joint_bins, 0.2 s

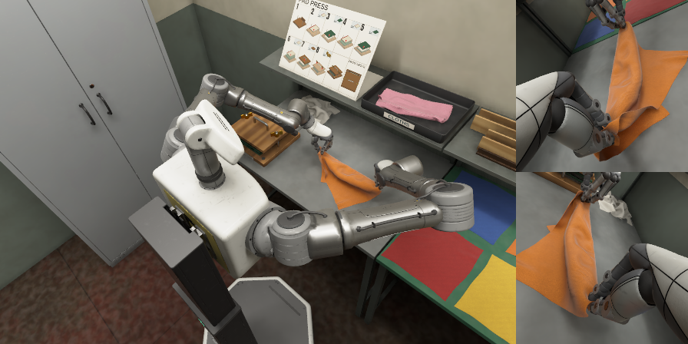R joints 78 53 -106 99 81 -17 5, 657 -153 881, -1 0 -100, 48 88 0, 0, tips 17 41 135, 27 52 135, 6 51 134, -11 46 60. L joints 65 53 -87 100 71 -30 8, 655 139 879, -1 0 -100, -52 86 1, 0, tips 16 -36 134, 27 -50 134, 7 -50 135, -11 -47 60. Torso joints 793. Base. Camera -182 -551 2050, 37 53 -76, 71 -69 -14

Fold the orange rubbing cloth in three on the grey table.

125 117 129 108 150 130 107 0 128 128 128 128 128 128 128 128 128 128 128 128 127 118 127 109 138 133 116 0 128 128 128 128 128 128 128 128 128 128 128 128 128 128 128 128
